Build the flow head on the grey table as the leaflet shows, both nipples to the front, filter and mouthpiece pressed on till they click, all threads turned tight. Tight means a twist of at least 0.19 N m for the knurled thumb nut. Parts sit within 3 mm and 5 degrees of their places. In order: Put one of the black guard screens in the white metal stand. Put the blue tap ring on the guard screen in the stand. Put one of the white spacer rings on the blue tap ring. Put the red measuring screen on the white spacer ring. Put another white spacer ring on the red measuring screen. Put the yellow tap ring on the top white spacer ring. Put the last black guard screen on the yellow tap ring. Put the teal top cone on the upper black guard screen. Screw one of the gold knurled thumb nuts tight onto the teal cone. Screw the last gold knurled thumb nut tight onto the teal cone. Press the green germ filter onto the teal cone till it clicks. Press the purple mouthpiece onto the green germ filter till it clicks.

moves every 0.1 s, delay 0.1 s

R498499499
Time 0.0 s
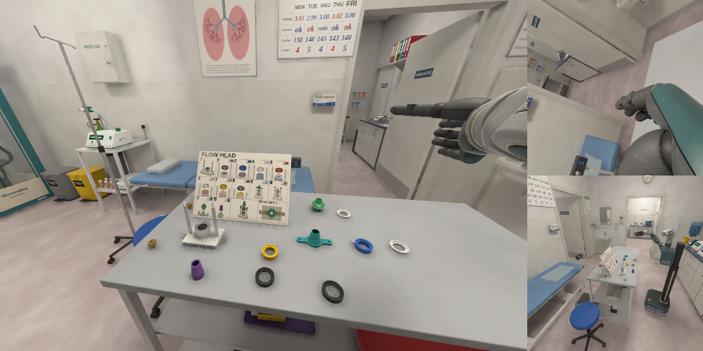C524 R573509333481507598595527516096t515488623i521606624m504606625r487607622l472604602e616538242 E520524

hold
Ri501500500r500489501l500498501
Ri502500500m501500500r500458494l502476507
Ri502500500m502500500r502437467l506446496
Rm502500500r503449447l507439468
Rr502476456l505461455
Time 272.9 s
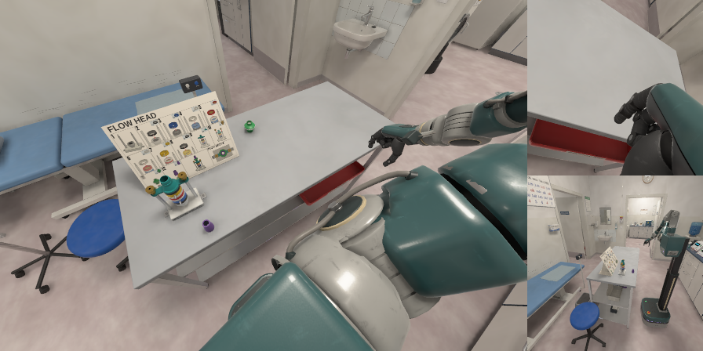C555 R613609331500600501490499599044t515506624i515587626m506544574r490540566l479539560e595495263 E468555

E596500
E560500
hold
hold
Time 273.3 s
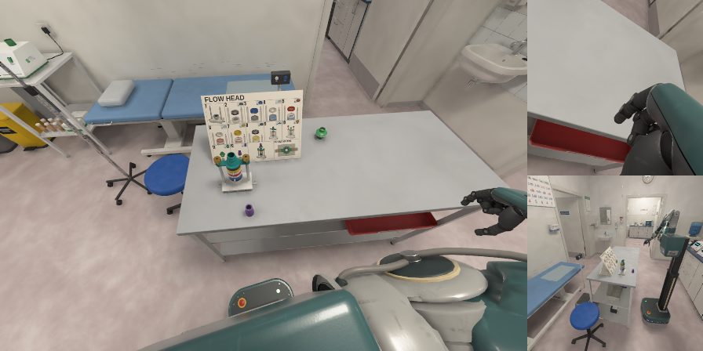C555 R639609289500600501522499597044t515506624i515587626m506544574r490540566l479539560e600495231 E487555

hold
hold
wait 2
R494504514501502503500
R489508529501505506500
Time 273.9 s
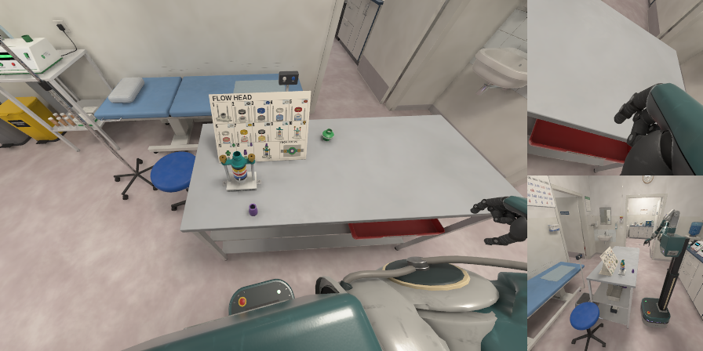C555 R640609287500600501524499597044t515506624i515587626m506544574r490540566l479539560e601495230 E487555

R484513545502507509500
R480516555503509510500
R477518560504509512500
R477518559505510512500
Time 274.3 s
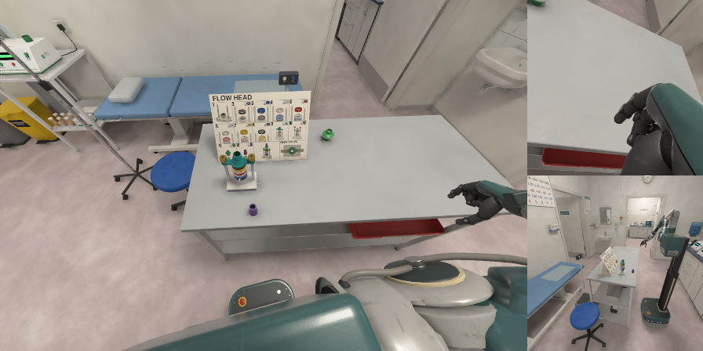C555 R633614307487599505534500594044t515506624i515587626m506544574r490540566l479539560e608502241 E487555

R478517559506510511500
R478516559506510511500
R478517559506510511500
R477518559507510511500
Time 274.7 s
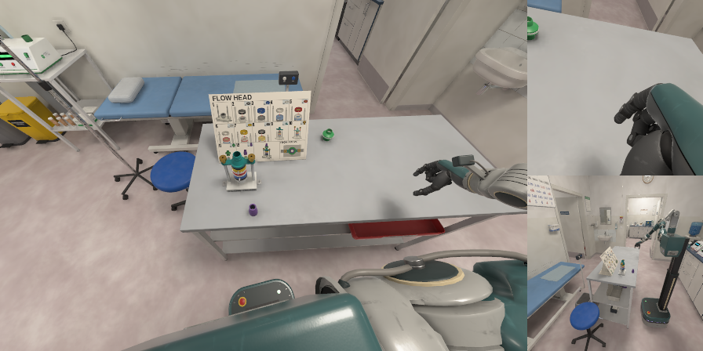C555 R623622332471595515547500588044t515506624i515587626m506544574r490540566l479539560e617519249 E487555

R477517559508510510500
R478517559508509510500
R477517559508509510500
R477518559508510510500
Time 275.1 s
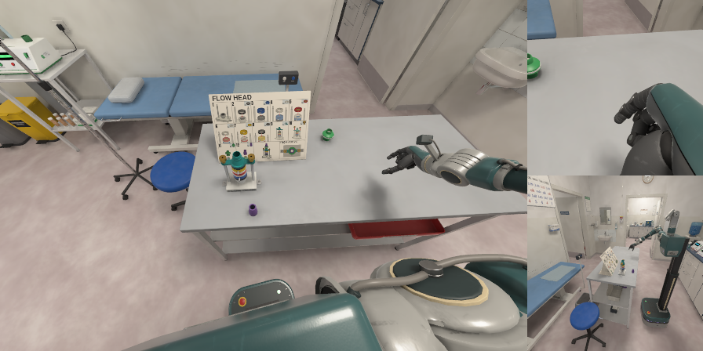C555 R614629357460587529558500581044t515507624i515587626m506544574r490540566l479539560e623544256 E487555

R477518559508510509500
R477518559509510509500
R478518558509511509500
R478518558510511508500
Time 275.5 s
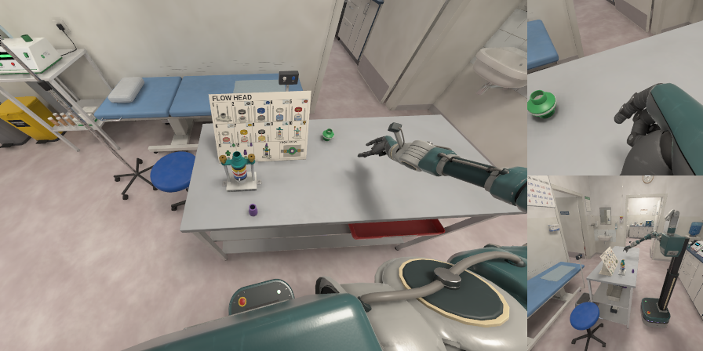C555 R605637382453577544569501573044t515507624i515587626m506544574r490540566l479539560e618562273 E487555

R478518557510510508500
R478517554510509507500
R483513543508508505500
R488510529506506503500
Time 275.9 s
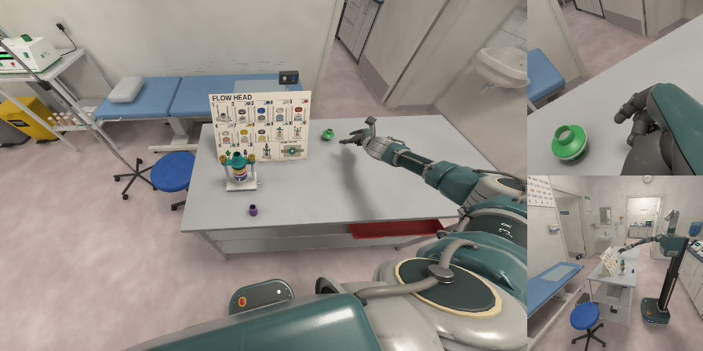C555 R596644406452564559578501563044t515507624i515587626m506544574r490540566l479539560e606581287 E487555

R494504515504504502500
R497502506
R499500502
hold
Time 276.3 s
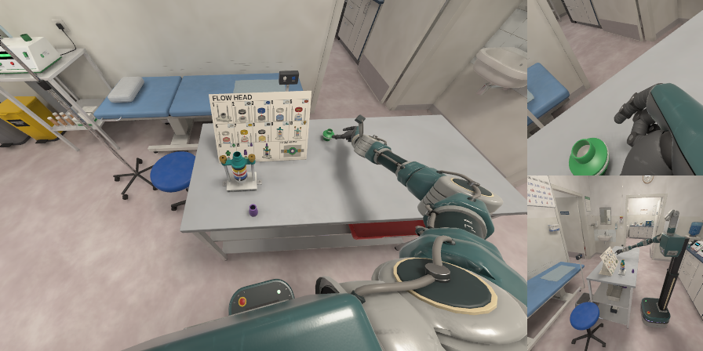C555 R594646412453560564581500559044t515507624i515587626m506544574r490540566l479539560e601586290 E487555

hold
hold
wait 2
R500499497
hold
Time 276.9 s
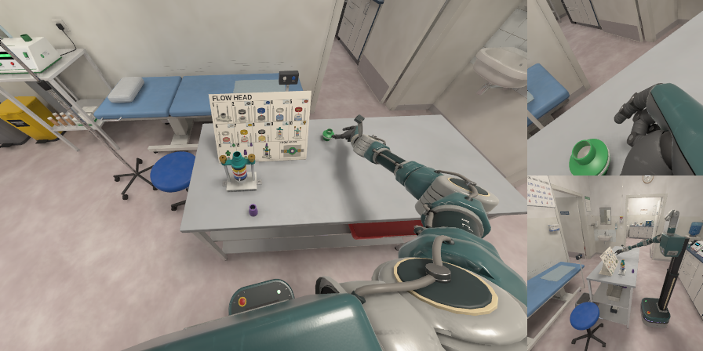C555 R594646413453560564581500559044t515507624i515587626m506544574r490540566l479539560e601586290 E487555

hold
R499498498
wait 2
R492503503500507500500t500506500i500495500
R486506507500515500500i500490500
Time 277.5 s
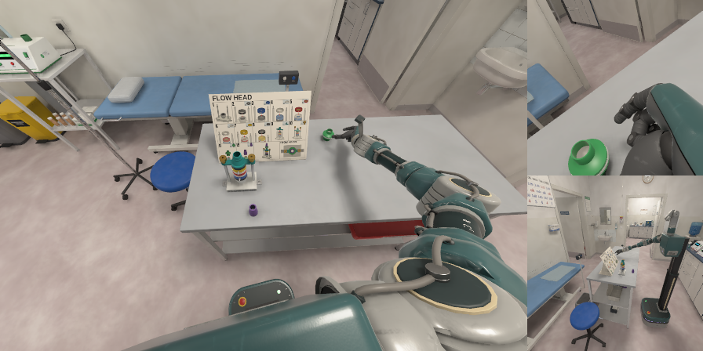C555 R594646412453561564581500559044t515507624i515587626m506544574r490540566l479539560e601587290 E487555

R482510511500517500500
R484509513500515500500t500504500i500496500
R487509513500511500500t500504500i500498500
R490507512501507500500
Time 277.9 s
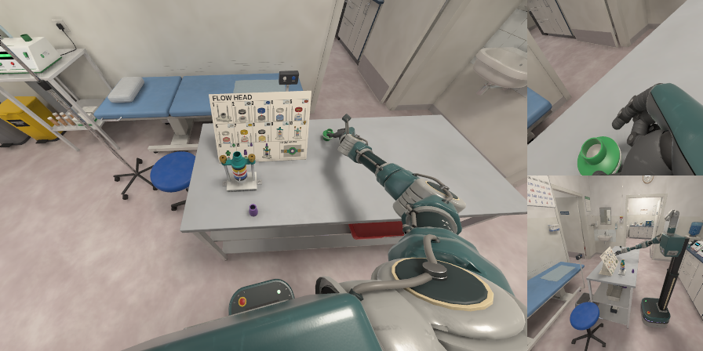C555 R588650418468561573592501540033t515513624i515578626m506544574r490540566l479539560e590596295 E487555

R494505509t501505500i501492499m500500499l500500499
R496502506t500501500i500500499m500499500
Ri500501500
Rm500500501
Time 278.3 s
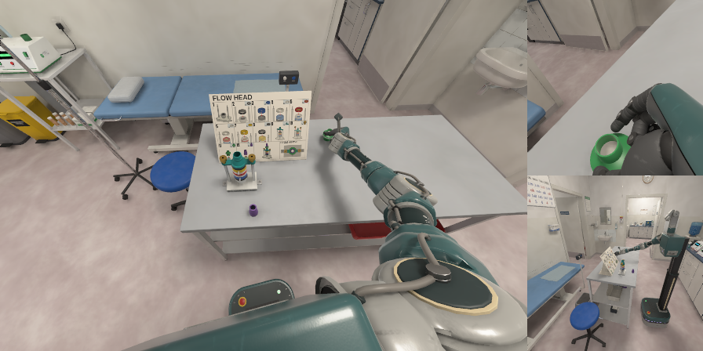C555 R586652422471560575593500536027t515517624i516575625m506543574r490540566l479539559e585597299 E487555

hold
Rl500500501
Rt500503500i500497500
R499500498t500508500i500492500
Rt500512500i500488500
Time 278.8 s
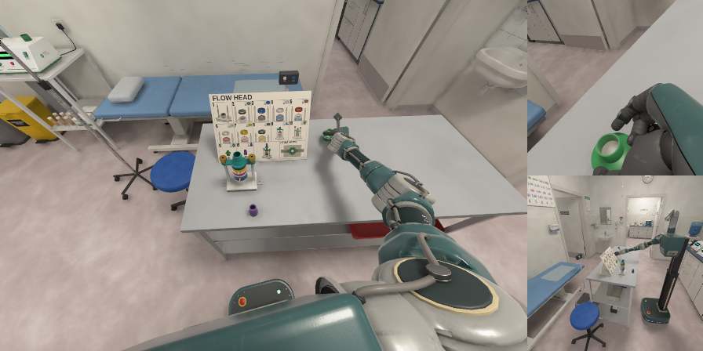C555 R587652422471560575593500536025t515519624i515574626m506544575r490540566l478539560e585598299 E487555

Rt500511500i500488500
Rt500510500i500494500
Rt500501500i500496499m500500499
Rt500507498i501490497m500500497r500500498l500500498
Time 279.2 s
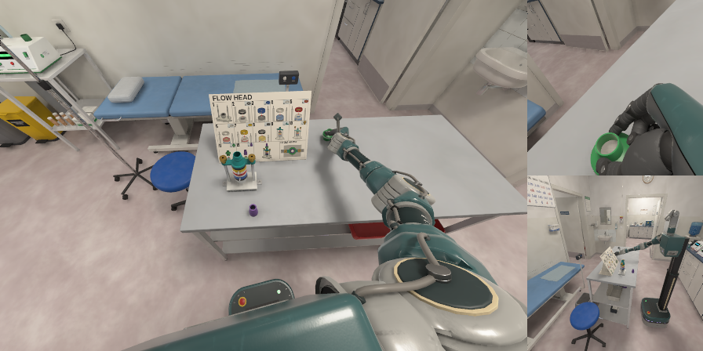C555 R586652422471560575593500536014t515526625i515568626m506544574r490540566l478539560e585598299 E487555

R500497499t501513495i502483494r500500497l501500497
R499484499t501516495m500500497e507490501
R499468498t502519495i503483495m500500497r500500497l501501497
R500454498m500500497r500500497
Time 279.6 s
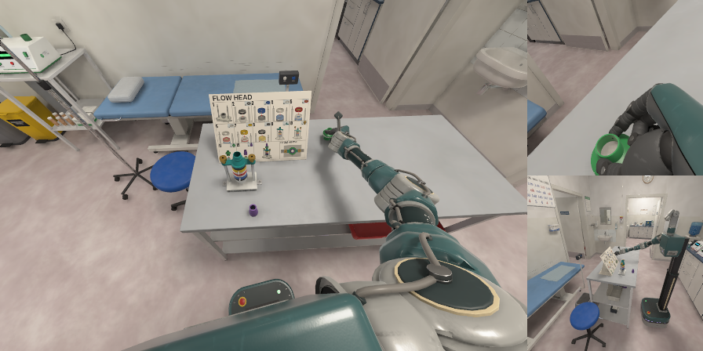C556 R587647422471560575593500536013t515526624i515565625m506544571r490540563l479539557e588594298 E487555

R499448498m500500497l501501498
R499445499t501517495m500500497r500500497l500500498
R497446498e516476500
R493446494500499500500m500500497r500501497l500500498
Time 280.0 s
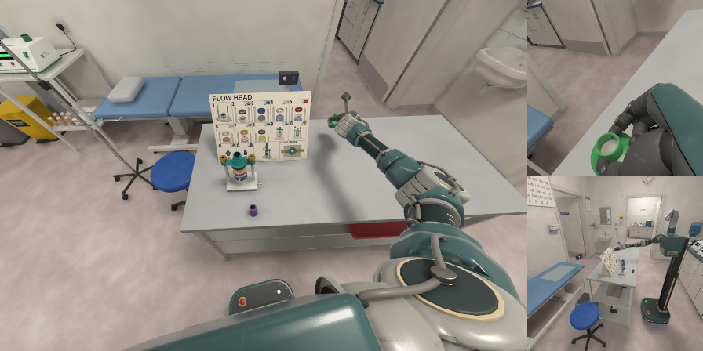C555 R586625422471560575593500536013t515527624i516566625m506544567r490540559l479540554e596586297 E487555

R486449488500498499500
R472461477500495500500m500500497r500501498l500501498
R458475467500494500500
R450487460500493500500e513494487
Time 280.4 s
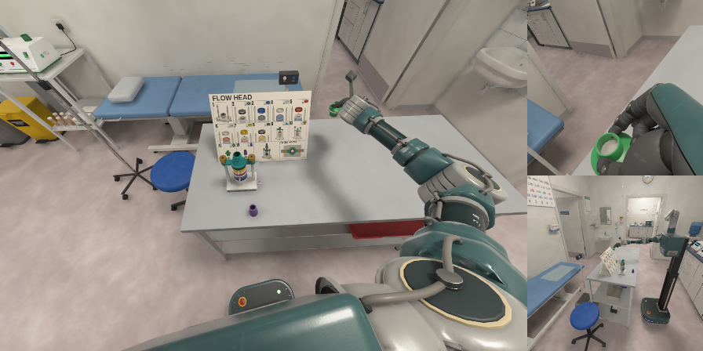C555 R576609414468560573591500541013t515527624i516566625m506544564r490541557l478541552e603580292 E487555

R447492458500492500500t502517495m500501499r499501499l500501499e510496489
R446495458500492500500e507499491
R445495458500492500500e503502495
R446495458500492500500e500503498
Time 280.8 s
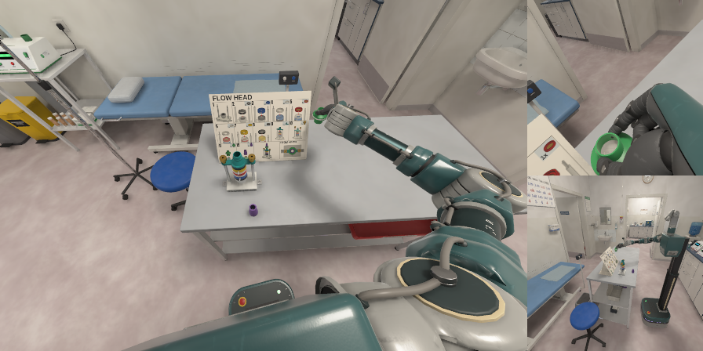C555 R554606397460560569587499550013t515527624i516566625m506545563r490542556l478542551e606579289 E487555

R446495457500492500500e498505500
R446495457500492501500e494508503
R445495458500492501500e489511507
R445494458500492500500e486513510
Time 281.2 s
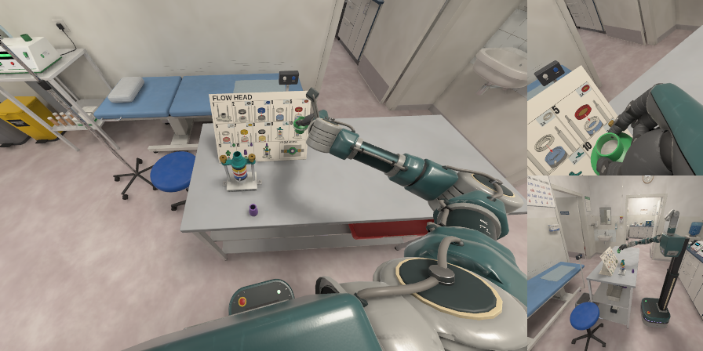C555 R532604380453560565581500559013t515527624i516566625m506545563r490542556l478542551e604582290 E487555

R445494458500492500500e482515512
R446495458500492500500e478517514
R446495458500493500500e474520516
R447495458500493500500e468520518
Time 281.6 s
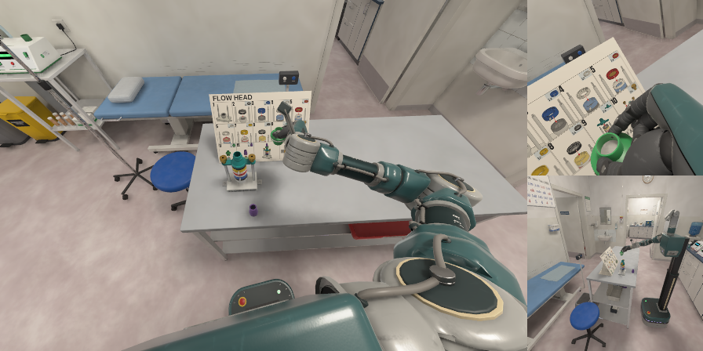C555 R510602363447560559574500567013t515527624i516566625m506545563r490542556l478542551e594589297 E487555

R449494461500493500500e465519518
R459495469500494500500
R472496478500496500500
R484498486500497500500
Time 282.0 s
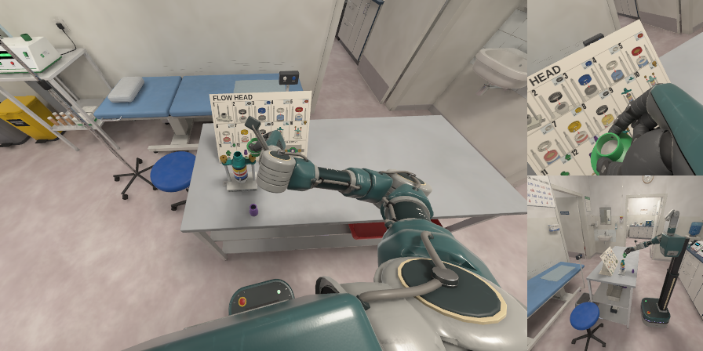C555 R494600350442560555569500573013t515527624i516566625m506545563r490542556l478542551e582596303 E487555

R492499492
hold
R498500499
hold
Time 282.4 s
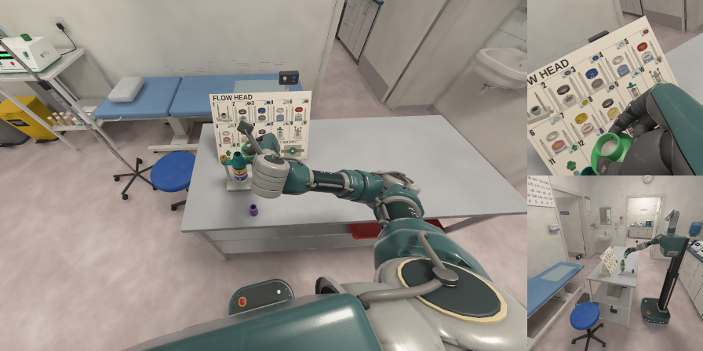C555 R491600348441560554568500574013t515527624i516566625m506545563r490542556l478542551e580597303 E487555

hold
hold
R491500502t504522493i503477492r500501500
R483502506t504524492i503476491
R476503509500500501500e480503509
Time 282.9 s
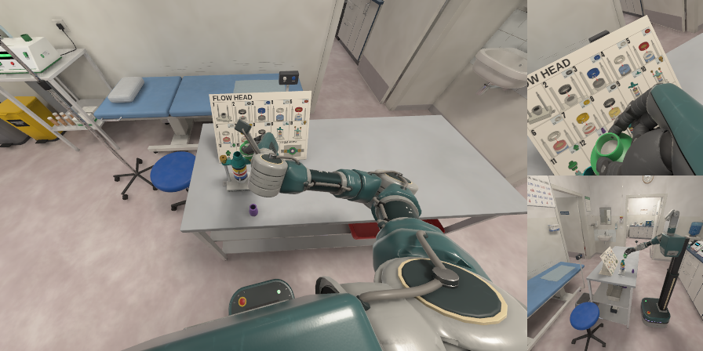C555 R488600350441560554568500574013t516527624i515565625m506545563r490543556l478542551e576598305 E487555

R477504509t502524492
R481504507
R486504505
R491503503500500500500
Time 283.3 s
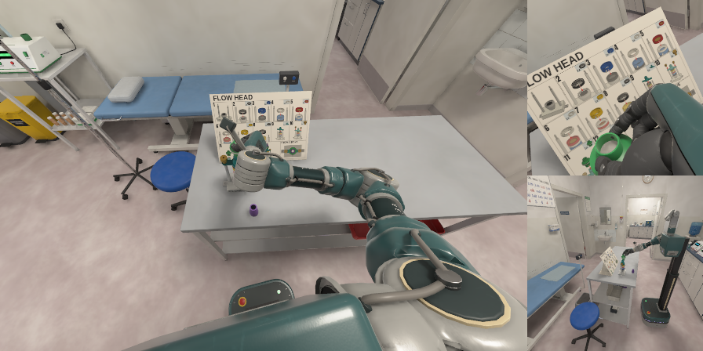C555 R481602353441560554568500574013t517527624i515565625m506545563r490543556l478542551e569600307 E487555

R494503501
R497505499
R498508499t500524492
R500509499
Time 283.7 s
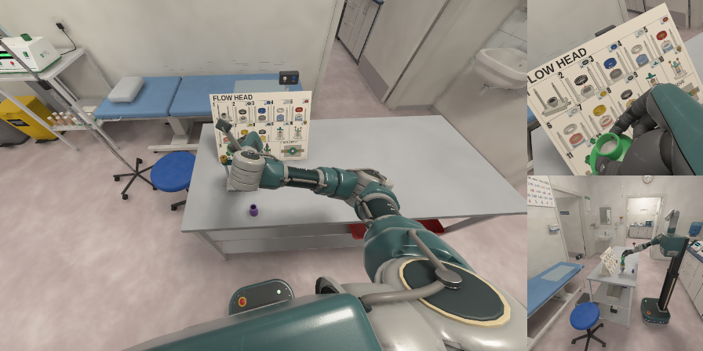C555 R479604354441560554568501574013t517527624i515565625m506545563r490543556l478542551e568601307 E487555

R500510499
R499514499
R499518499e504503497
R499523499e504504496
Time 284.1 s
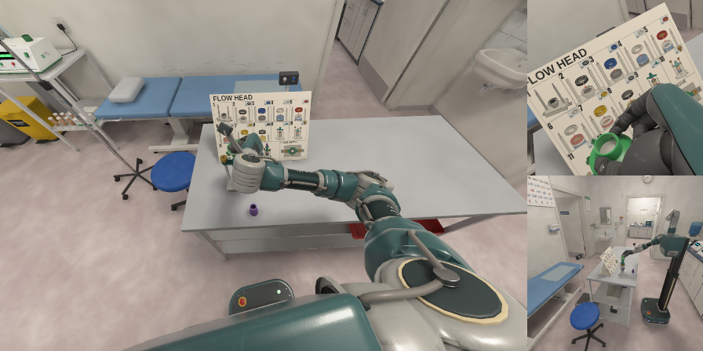C555 R479605355440557556568499574013t518526624i516564625m506545563r490543556l478542551e569601307 E487555

R499528499e504506494
R498530500
R498531501
R498531501
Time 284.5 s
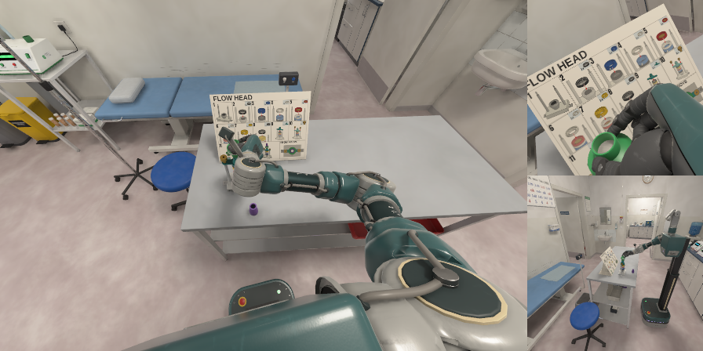C555 R479606356440555558568498573014t520525624i518564625m506545563r490543556l478542551e569602308 E487555

R498529501
R498523501
R498517501
R498514501
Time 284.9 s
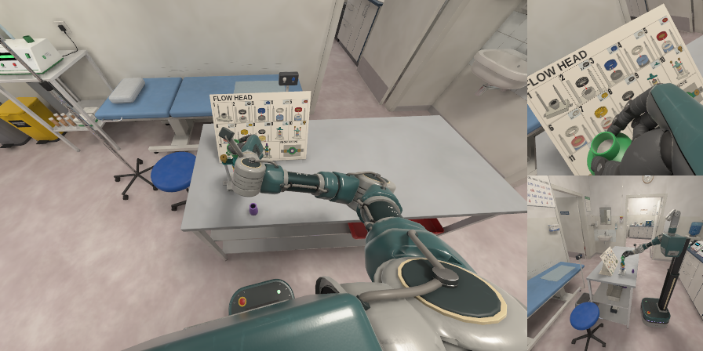C555 R479606356440556557568498574014t521525624i518564625m506545563r490543556l478542551e569602308 E487555

R498513500
hold
hold
R499514500
hold
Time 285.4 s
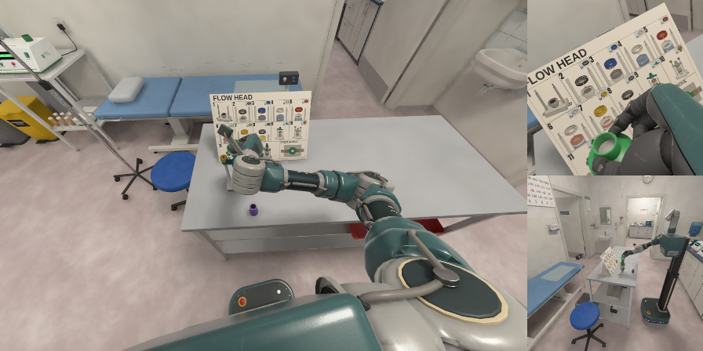C555 R479605355440557556568499574014t520525624i516564625m506545563r490543556l478542551e569602307 E487555

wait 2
R499506499
R499498499e499496504
R499491499e498493506
R502485497
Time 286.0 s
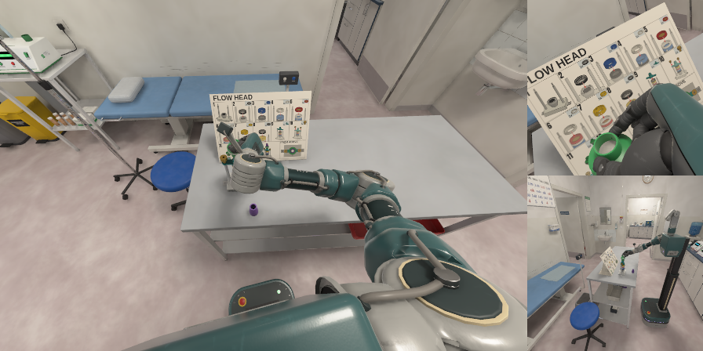C555 R479604354441560554568500574013t518526624i515564625m506545563r490543556l478542551e569600308 E487555

R514486492t502524492i504476491
R525492488
R529498487
R524500490e527493489
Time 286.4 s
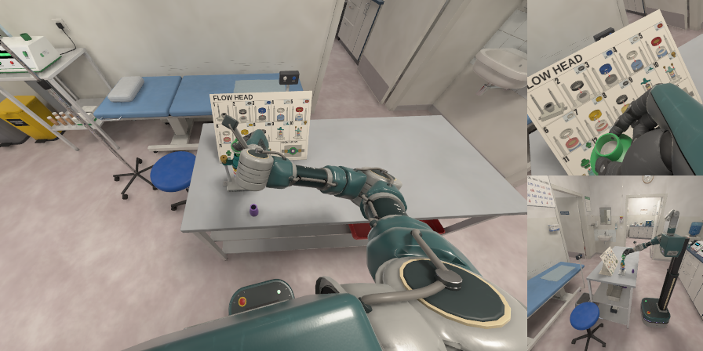C555 R487600351441560554568501574013t517526624i515564625m506545563r490543556l478542551e577598305 E487555

R514501493
R507500496
hold
hold
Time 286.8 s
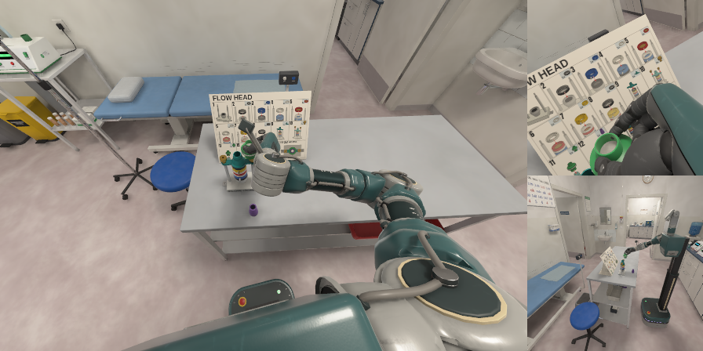C555 R492600349441560554568501574013t517526624i515564625m506545563r490543556l478542551e581597303 E487555

hold
hold
hold
R499501499
hold
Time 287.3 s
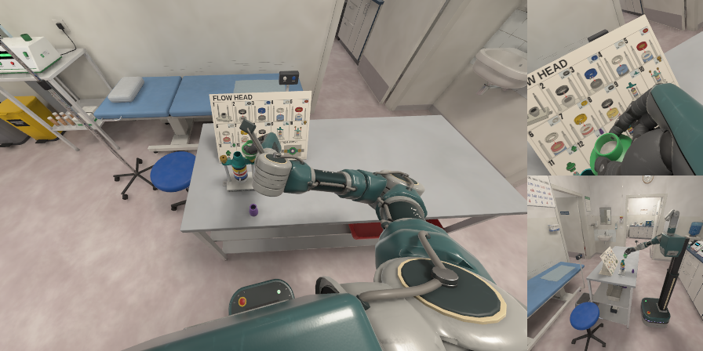C555 R492600349441560554568501574013t517526624i515564625m506545563r490543556l478542551e581597303 E487555

hold
hold
R491500502501500500500
R482502505502500499500
R476503507503500499500
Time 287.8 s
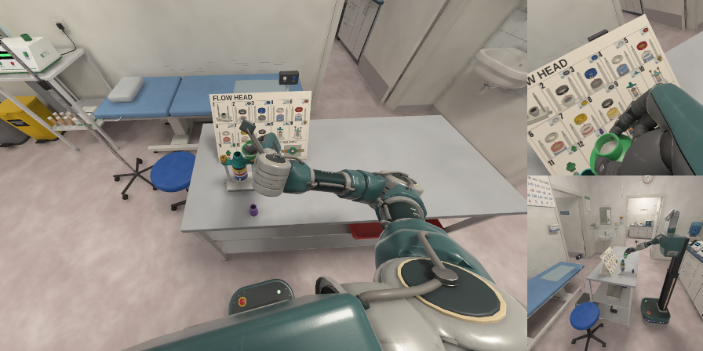C555 R490601350441559554568500574013t517526624i515565625m506545563r490543556l478542551e577598304 E487555

R476503507503500499500
R480503506e484502507
R485504504502500500500t502524492
R491503502
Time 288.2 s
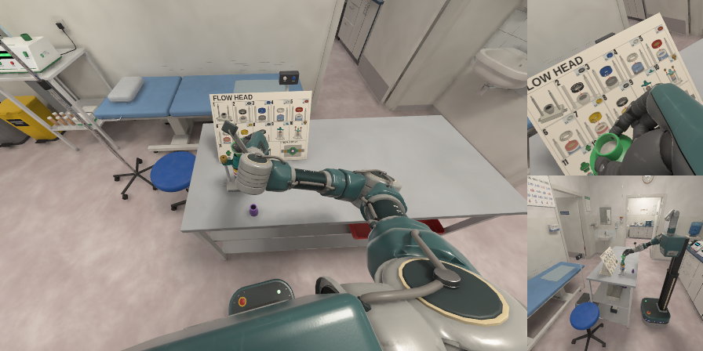C555 R482602354442559556568497574013t517526624i515564625m506545563r490543556l478542551e570600307 E487555

R494503500
R497504500
R498507499
R499509499
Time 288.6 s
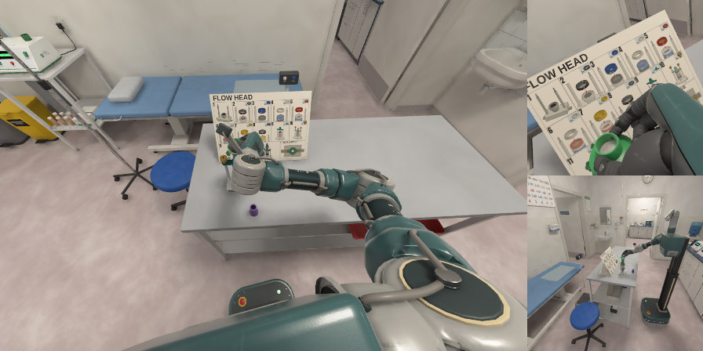C555 R480604354442558557568496573013t518526624i515564625m506545563r490543556l478542551e569601306 E487555

R499510499
R499510498
R499510498
R499512499
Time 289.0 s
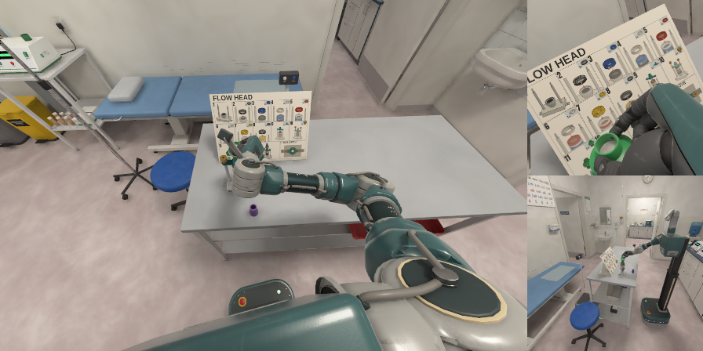C555 R480608354441557557568496573013t518526624i515565625m506545563r490543556l478542551e570602305 E487555

R499517499e504502497
R499519498
R499520499497500498500t499524492
hold
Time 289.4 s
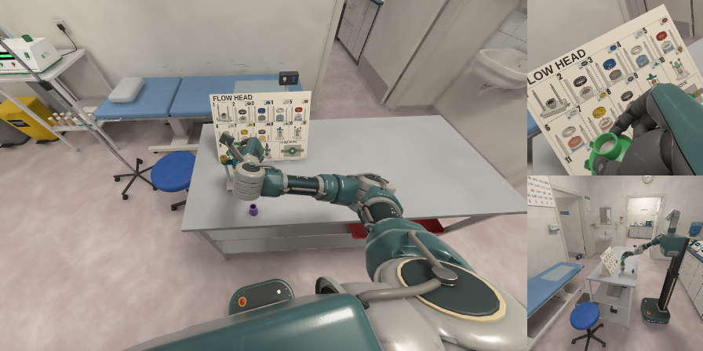C555 R480609356441555559568494573013t519526624i516564625m506545563r490543556l478542551e570603306 E487555

hold
R498513500
R498507500
R498504500
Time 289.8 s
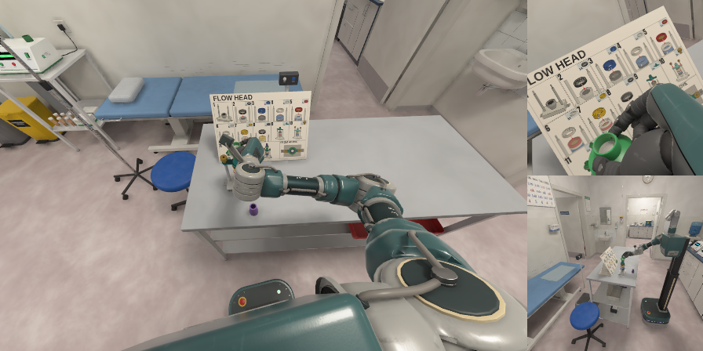C555 R480608356442556559568494573014t519526624i516564625m506545563r490543556l478542551e570602306 E487555

R499503499
R499503499
hold
hold
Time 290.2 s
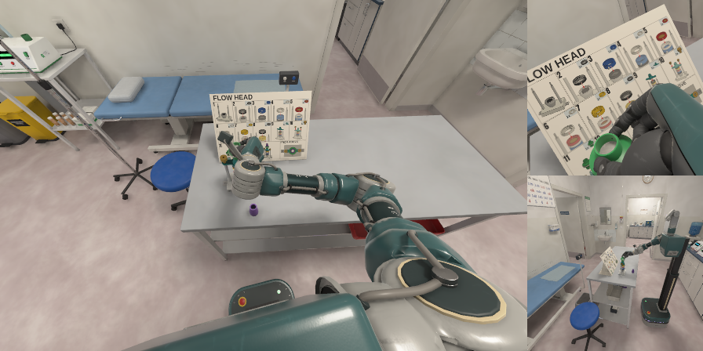C555 R480608355442557558568495573014t518526624i515564625m506545563r490543556l478542551e570602306 E487555

R499500499
R499498499
R499497499
hold
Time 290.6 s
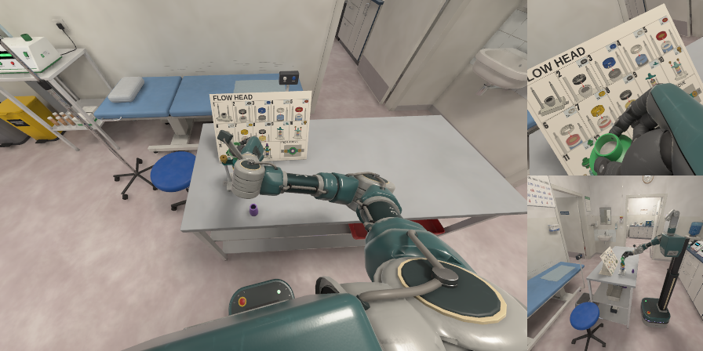C555 R480608355442558557568496573014t517526624i515564625m506545563r490543556l478542551e569602306 E487555

hold
R500499499t501513497i502488497
Rt501500500i500500501
Rt500499500i500501500
Rt500499500i500501500
R499500499t500499499i500502499
Rt500498500i500503500
Rt500496500i500507500m500499504r500499502l500499503
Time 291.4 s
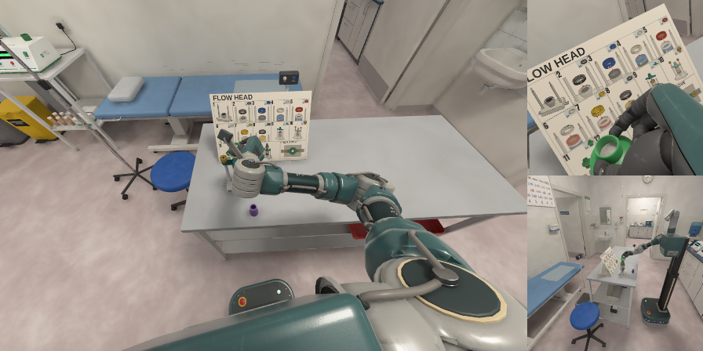C555 R480608355442558557568496573018t517522624i515566625m506545563r490543556l478542551e570602305 E487555

Rt499496500m500500506r500498506
Rt499499500m500500506r500499505l501498506
R499498498t499499500i500503500m500500506l500499503
R499487498t499494500i500508500m500499505r500500502l500500503e500493505
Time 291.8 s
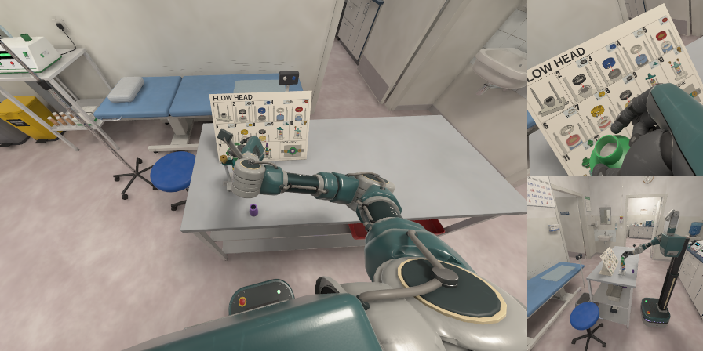C555 R480608355442558557568496573025t516519624i515573625m506544569r490541561l478540556e569602305 E487555

R499473498t499489500i500512500m500499504r500500502l500500502e498488510
R501461496500498500500r500500502e499484512
R504461492499495499500i500506500m500500501r500500502e506484509
R512488484499488498500r500500502l501500501e530489493
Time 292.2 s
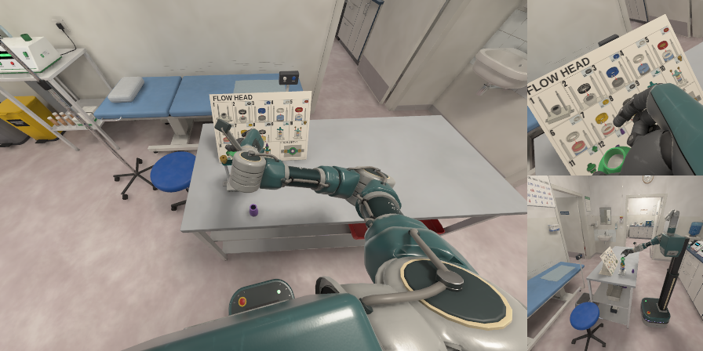C555 R480596354441558556566496575039t515509624i515584625m506543574r490541564l478540558e569596309 E487555

R519522476498481498500e555494473
R522545471497478498500r500499501e566494460
R521550471497479498500r500499501l500499501e561489458
R518552472498479497500e553484459
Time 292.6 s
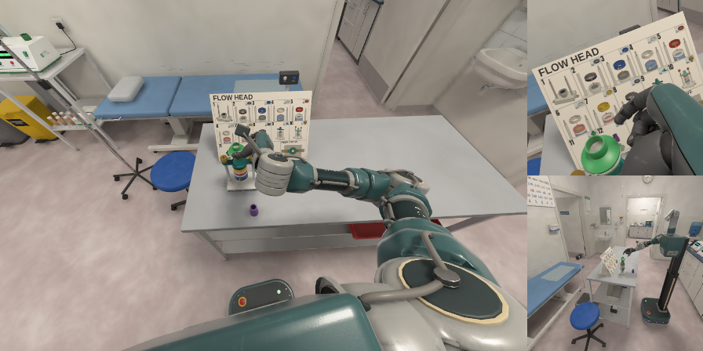C555 R487605344431562537546497589041t515508624i515586625m506543574r490541565l479540559e592593296 E487555

R518552473498479497500e545481461
R519552473498479497500e539478465
R519552473498479497500
R519552474498479496500
